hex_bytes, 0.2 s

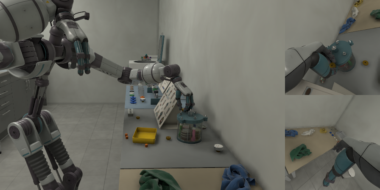R -230 119 902, 0 100 1, 51 1 -86, 119, tips 21 -14 152, 30 130 154, 6 130 155. L 262 449 1495, 0 100 0, -72 0 69, 19, tips 23 -39 153, 34 -78 154, 9 -80 154. Base. Camera 1417, 0 24 97, 100 -1 0

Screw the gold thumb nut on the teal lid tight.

8008008008008008000008008008008008008008008008008068008007F77FB3CFD397F3818804800800800800800800800800800
